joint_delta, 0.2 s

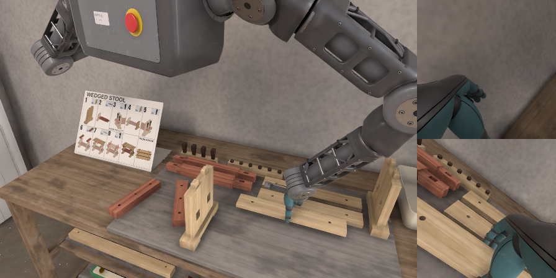R joints 36 57 -113 96 -36 -36 116, 284 -282 52, -2 -1 -100, 96 29 -2, 53, tips 15 9 125, 24 77 126, 6 77 126, -11 43 55. L joints -23 45 20 140 39 -80 23, 393 354 433, 0 0 -100, -100 0 0, 96, tips 15 12 123, 21 -106 124, 4 -106 125, -13 -107 122. Torso joints 624. Base. Camera -436 -517 721, 68 55 -49, 63 -78 0

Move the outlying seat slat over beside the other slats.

R500500501500500500500485t501521498i499490499m500490498r500500500 L500500500500500500500500 B500500500
